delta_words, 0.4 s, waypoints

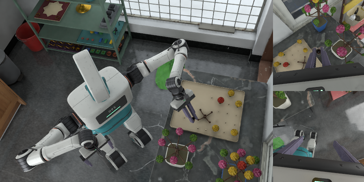R -372 1342 425, 0 100 0, -77 0 -64, 128. L 125 1391 622, 38 82 -42, -74 0 -67, 18. Base. Camera 1671, -12 85 51, 99 14 0

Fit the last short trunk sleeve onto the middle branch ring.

R right 0 L left 92 up 52 near 126 cw 9 close 18 B500500500
